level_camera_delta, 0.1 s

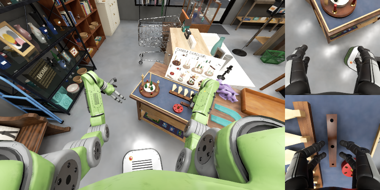R 413 698 380, 0 100 0, -49 0 -87, 38, tips 18 -27 146, 18 27 147, -18 27 147, -18 -26 146. L -194 613 438, 40 89 23, 56 -3 -83, 126, tips 18 74 147, 18 -74 147, -18 -74 147, -18 74 147. Base. Camera 741, 0 82 57, 100 0 0

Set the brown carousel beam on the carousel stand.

R500515500500500500499t500500500i500500500m500500500r500500500 L500500500 B500500500
